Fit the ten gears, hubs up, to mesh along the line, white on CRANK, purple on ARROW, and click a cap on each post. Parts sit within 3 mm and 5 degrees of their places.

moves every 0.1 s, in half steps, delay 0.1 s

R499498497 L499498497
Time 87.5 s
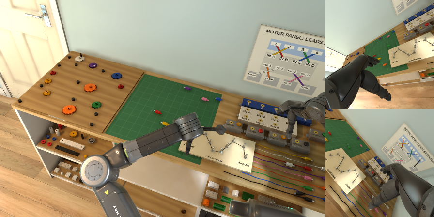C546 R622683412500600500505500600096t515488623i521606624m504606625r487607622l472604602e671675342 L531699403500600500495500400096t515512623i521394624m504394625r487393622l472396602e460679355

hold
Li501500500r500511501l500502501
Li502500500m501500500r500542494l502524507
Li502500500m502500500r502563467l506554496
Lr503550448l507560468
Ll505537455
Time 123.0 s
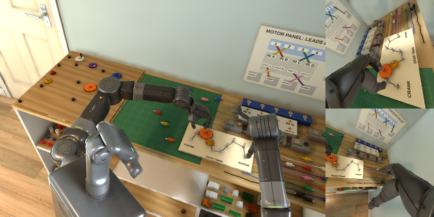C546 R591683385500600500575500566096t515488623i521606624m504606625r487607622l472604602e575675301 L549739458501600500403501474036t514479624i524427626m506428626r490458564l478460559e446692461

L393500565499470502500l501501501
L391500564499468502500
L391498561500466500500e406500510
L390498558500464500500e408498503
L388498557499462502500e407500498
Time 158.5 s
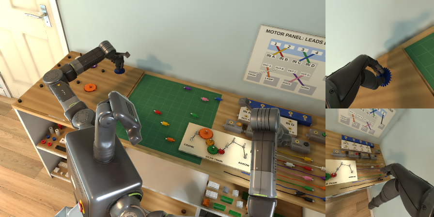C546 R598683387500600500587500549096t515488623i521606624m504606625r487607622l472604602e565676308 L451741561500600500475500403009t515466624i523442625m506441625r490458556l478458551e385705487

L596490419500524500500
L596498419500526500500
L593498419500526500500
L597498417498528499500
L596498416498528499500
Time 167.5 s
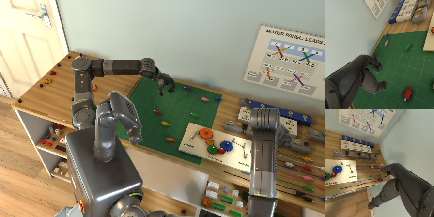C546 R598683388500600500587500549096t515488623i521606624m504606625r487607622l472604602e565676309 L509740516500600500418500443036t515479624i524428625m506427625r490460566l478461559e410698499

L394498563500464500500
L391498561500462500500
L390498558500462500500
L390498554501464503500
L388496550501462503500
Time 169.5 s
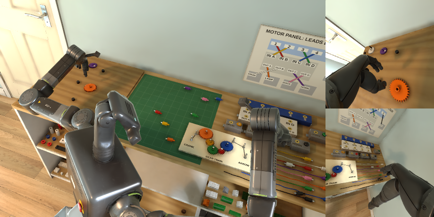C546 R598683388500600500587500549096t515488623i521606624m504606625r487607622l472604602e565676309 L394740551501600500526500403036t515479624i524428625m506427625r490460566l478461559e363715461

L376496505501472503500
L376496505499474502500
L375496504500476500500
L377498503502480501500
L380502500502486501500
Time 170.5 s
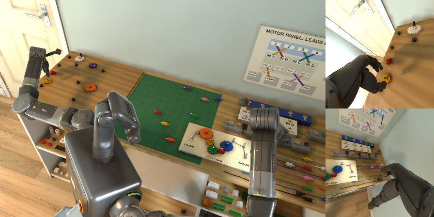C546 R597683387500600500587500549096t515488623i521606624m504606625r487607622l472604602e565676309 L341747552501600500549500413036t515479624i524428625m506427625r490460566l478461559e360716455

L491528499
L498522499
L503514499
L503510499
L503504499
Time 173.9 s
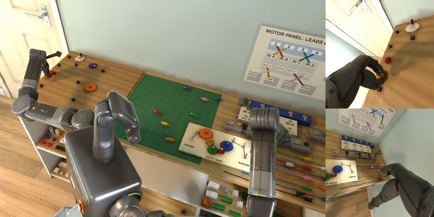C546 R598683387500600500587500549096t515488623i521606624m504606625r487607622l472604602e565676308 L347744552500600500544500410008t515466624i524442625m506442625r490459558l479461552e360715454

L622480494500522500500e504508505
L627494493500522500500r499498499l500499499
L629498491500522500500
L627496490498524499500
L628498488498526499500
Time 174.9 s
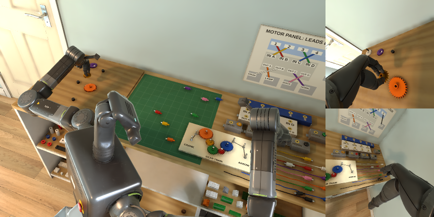C546 R598684388500600500587500549096t515488623i521606624m504606625r487607622l472604602e565676309 L408740548499600500505500400008t515466624i524442625m506442625r490457556l478459551e365714464

L627496479501530498500e529490544
L624498476501530498500e531488545
L625496475501530498500
L624496472500530500500
L624498469500532500500
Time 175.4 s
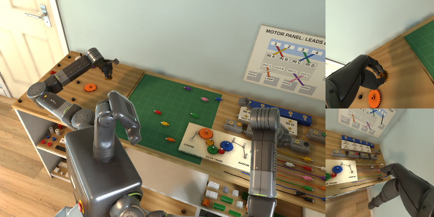C546 R598683388500600500587500549096t515488623i521606624m504606625r487607622l472604602e565676309 L439740543500600501480500402008t515466624i524442625m506442625r490457556l478459551e373711475

L624498465498532499500t499493498m500504498l500499500
L622498464498532499500
L620496460500532500500
L618496456501530498500
L617496453501530498500
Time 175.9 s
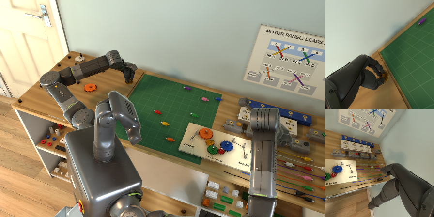C546 R598684388500600500587500549096t515488623i521606624m504606625r487607622l472604602e565676309 L469740535499600500455500411008t514465624i524442625m506442625r489457556l478458551e386704487

L616498450500532500500
L616496448500532500500t500495499
L612496446501530498500t500496499i499502500m500503499r500500501l501501501
L612496443501530498500r500501502
L612496438501530498500l501501502e587474531
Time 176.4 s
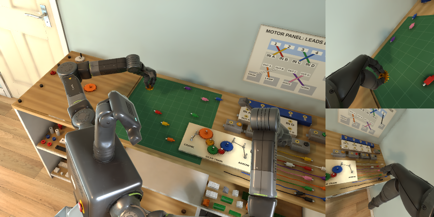C546 R598684388500600500587500549096t515488623i521606624m504606625r487607622l472604602e565676309 L498740524500600500433500425009t514466624i524442625m506442625r490457556l478458551e405699497

L609496436500530500500e591474524
L607496435500530500500e594474519
L606498430498530499500e593478514
L606496430499528497500
L604496426501528498500t500494498
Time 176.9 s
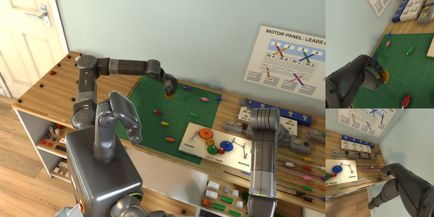C546 R598683388500600500587500549096t515488623i521606624m504606625r487607622l472604602e565675309 L525740508499600500417499445009t514466624i523442625m506442625r490458558l478459553e428693502

L602498425501526498500l500500499
L600498424500526500500i500503499m500504498r500499499
L600496421500526500500e602486484
L598496420501524498500e602484477
L599496418499524497500
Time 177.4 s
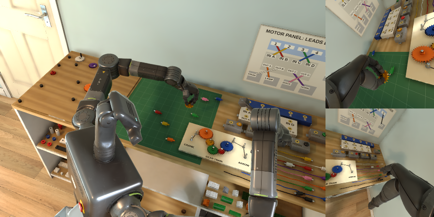C546 R598684388500600500587500549096t515488623i521606624m504606625r487607622l472604602e565675308 L550740490499600500406499465008t514466624i524442625m506442625r490457557l478459552e453690499

L595498418499522497500t500495499i499502499m500503499
L596498416500522500500t500496499
L594496415501520498500r500501500e602500451
L593498417501518498500t501495499r500501501l501500501e596502445
L590498417501514498500t501494499e594502437
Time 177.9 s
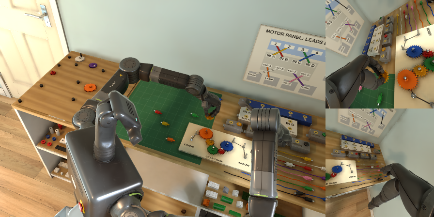C546 R598684387500600500587500549096t515488623i521606624m504606625r487607622l472604602e565676308 L574740470500600500402500483009t514466624i523442625m506442625r490458557l478459552e477690489

L590496417498510499500t501493498r500499500l501500500e594504427
L582500422i500503499r500499499e586506424
L569508432m500504498r500499498l500499499
L552516448501500498500t500493498l500499499
L536518466
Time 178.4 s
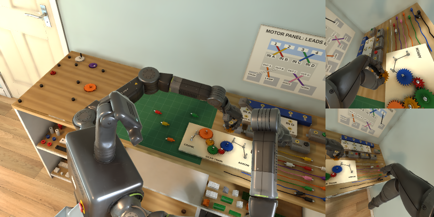C546 R598684387500600500587500549096t515488623i521606624m504606625r487607622l472604602e565676308 L595741452499600500401499489008t515466624i524442625m506442625r490457557l478459552e496692473

L520520480
L508520491
L501516498
L499512502
L497508501
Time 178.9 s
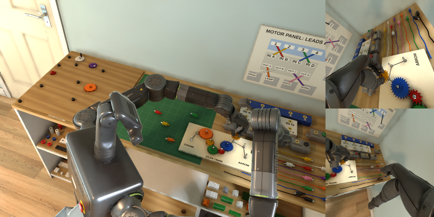C546 R598684387500600500587500549096t515488623i521606624m504606625r487607622l472604602e565676308 L599746448500600500401500489008t514465624i524442625m506443625r490457556l478458551e499695469

hold
hold
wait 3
L496498502
L493498503
hold
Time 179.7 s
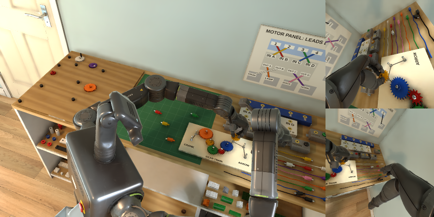C546 R598684387500600500587500549096t515488623i521606624m504606625r487607622l472604602e565676308 L599747448500600500401500489008t514465624i524442625m506443625r490457556l478458551e499695470

hold
hold
L496498502500498500500
L494500501500496500500
L494504501500496500500
L496508502
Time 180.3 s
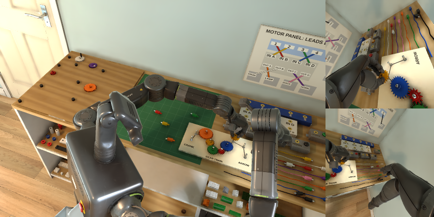C546 R598684387500600500587500549096t515488623i521606624m504606625r487607622l472604602e565676308 L598748448500600500401500487008t514465624i524442625m506443625r490457556l478458551e499695470

L496514502
L497518501
L497520501
L497520501
L497516501
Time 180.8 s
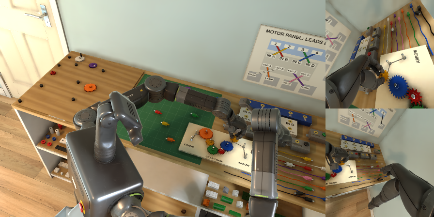C546 R598684387500600500587500549096t515488623i521606624m504606625r487607622l472604602e565676308 L598752449500600500401500487008t514465624i524442625m506443625r490457556l478458551e499698470

L497510501
L497504501
hold
hold
hold
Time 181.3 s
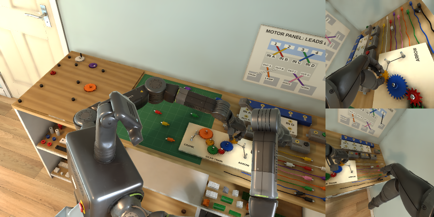C546 R598684387500600500587500549096t515488623i521606624m504606625r487607622l472604602e565676308 L598754449500600500401500487008t514465624i524442625m506443625r490457556l478458551e499699470

L497500501t500497499i499502499m500502499
L497504501t500501500i500501500m500501500e502498497
L497506501i500499500m500499500
L497500501t500501500i500498500m500498500
L496490500t500502500i500497500m500497500
L496480500t500503500i500497500m500497500
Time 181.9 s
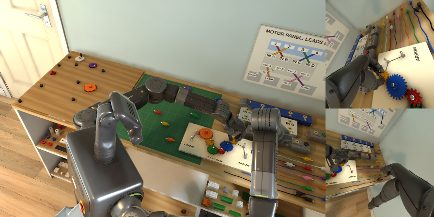C546 R598684387500600500587500549096t515488623i521606624m504606625r487607622l472604602e565676308 L598755448500600500401500487012t514468624i524440625m506440625r490457556l478458551e499698470

L497460501t500508500i500492500m500491500r500502503l500502502
L494442506t501510500i500489500m500488500r500501503l501502503
L476432527r500502507l501502506
L454434554
L433454580r500500503e434474567
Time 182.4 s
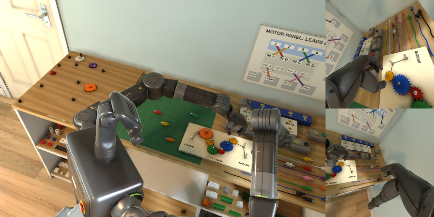C546 R598684387500600500587500549096t515488623i521606624m504606625r487607622l472604602e565676308 L595743453500600500401500487035t515478624i524428625m506428625r490459563l479461557e495693475

L421474595r500500502l500500502e424484572
L418494597500496500500r500500502l500500502e418496569
L419498595500492500500e418502562
L416498596500484500500e415500555
L417498594499480502500
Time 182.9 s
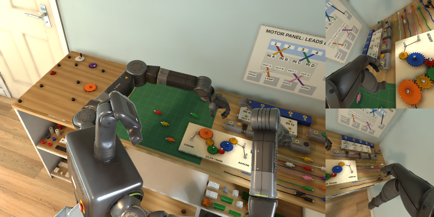C546 R598684387500600500587500549096t515488623i521606624m504606625r487607622l472604602e565676308 L575740476501600500402501481036t515479624i524428625m506427625r490459565l479461559e474690491

L412496594500476500500
L410498590500474500500
L408498589500472500500e414500531
L408498586499472502500e416500525
L405498582501470503500e414502519
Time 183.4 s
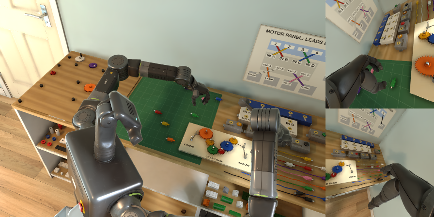C546 R598684387500600500587500549096t515488623i521606624m504606625r487607622l472604602e565676309 L553740498501600500408501460036t515479624i524428625m506427625r490459565l479461559e452691500

L402496580502468501500e412506516
L400496576500466500500e415504510
L397500572500466500500
L395498569500466500500
L392498562499466502500
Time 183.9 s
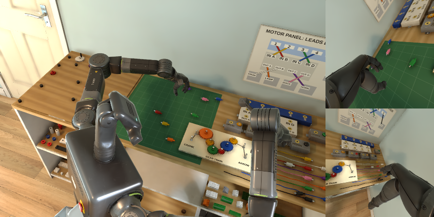C546 R598684388500600500587500549096t515488623i521606624m504606625r487607622l472604602e565676309 L529740517501600500423501436036t515479624i524428625m506427625r490459565l479461559e430693502

L390498558499464502500
L388498554501464503500
L386498549502464501500
L385496543500464500500
L383496540500464500500
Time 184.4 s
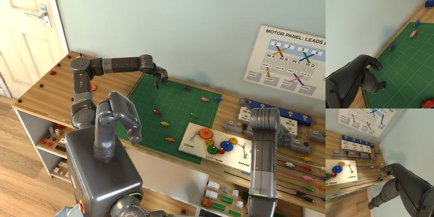C546 R598683388500600500587500549096t515488623i521606624m504606625r487607622l472604602e565676309 L501740530501600500446500416036t515479624i524428625m506427625r490459565l479461559e409698499

L380496536500464500500
L379496530502466501500
L375498525501466503500
L377498519499466502500
Re501500498 L375498518499466502500e430532453
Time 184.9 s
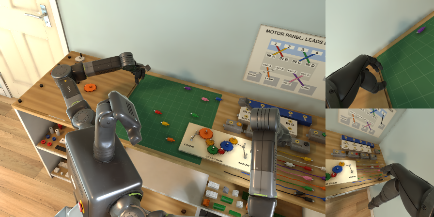C546 R598683388500600500587500549096t515488623i521606624m504606625r487607622l472604602e565676309 L471740538500600500473500404036t515479624i524428625m506427625r490459565l479461559e389703490

L375498514500468500500
L377498512500470500500
L376498509500472500500
L376496505499474502500e445528441
L375496504501474503500e449530439
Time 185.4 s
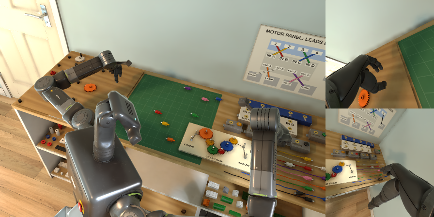C546 R598684388500600500587500549096t515488623i521606624m504606625r487607622l472604602e565676309 L441740540501600500498500400036t515479624i524428625m506427625r490459565l479461559e374711476

L375498504501476503500e453528440
L376502502500480500500e455524436
L380508500500486500500e459522434
L401520499500492500500e466520441
L425534500e474518451
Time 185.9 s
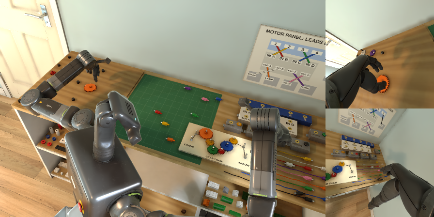C546 R598683387500600500587500549096t515488623i521606624m504606625r487607622l472604602e565676309 L412742541501600500513500401036t515479624i524428625m506427625r490459565l479461559e364717460

L453540499e484514466
L474538500e489510476
L489530498e494506487
L497524498e497506493
L501516498e499504497
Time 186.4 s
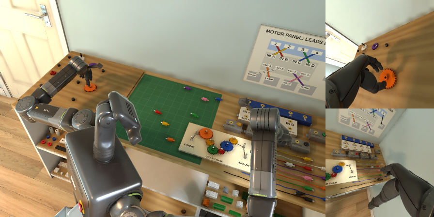C546 R598683387500600500587500549096t515488623i521606624m504606625r487607622l472604602e565676309 L405751541500600500513500401036t515479624i524428625m506427625r490459565l479461559e361719455

L501510498e498502499
L501504498e501502498
hold
hold
hold
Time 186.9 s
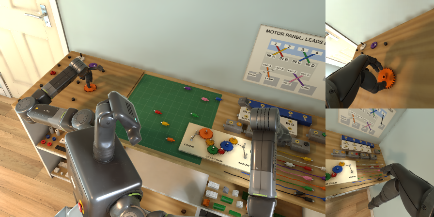C546 R598683388500600500587500549096t515488623i521606624m504606625r487607622l472604602e565676309 L405753541500600500513500401036t515479624i524428625m506427625r490459565l479461559e361720454

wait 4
L504498498
L505498496
hold
hold
hold
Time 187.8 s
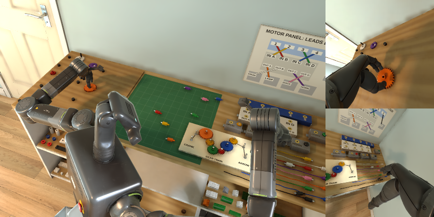C546 R598683387500600500587500549096t515488623i521606624m504606625r487607622l472604602e565676309 L405753541500600500513500401036t515479624i524428625m506427625r490459565l479461559e361720454

L499508497t500496500i500504500m500504500
L499518497t500490500i500510500m500510500
L499522497t500489500i500511500m500511500
L501516498t500490500i500512500m500512500
L501508498i500505500m500505500
Li499504500m500504500
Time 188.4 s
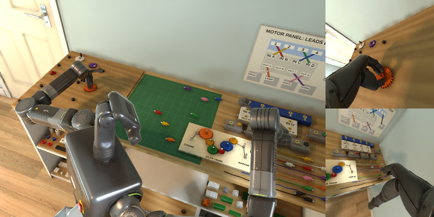C546 R598683388500600500587500549096t515488623i521606624m504606625r487607622l472604602e565676309 L405757541500600500513500401011t515467624i524441625m506441625r490459565l479461559e361720454

Lt500499499i499501499m500501499
Lt501495498i499503499m500503498r500500498l500500498
Lt501494498m500504498r500500497l501500497
Lt501493498i499503499
Lr500500497l501499497
Lr500500497
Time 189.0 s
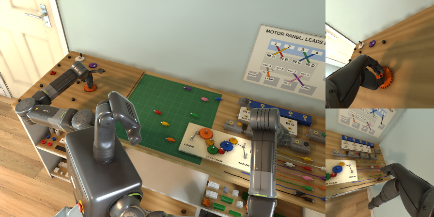C546 R598683387500600500587500549096t515488623i521606624m504606625r487607622l472604602e565676309 L405757541500600500513500401009t515466624i523443625m506442625r490459563l479461557e361720454

Li500503499l500500498
L501492498r500500497l500500498
L501480498
L507454497500502500500t500494498r500499497l500499498e502494508
L515424498500508500500e506488520
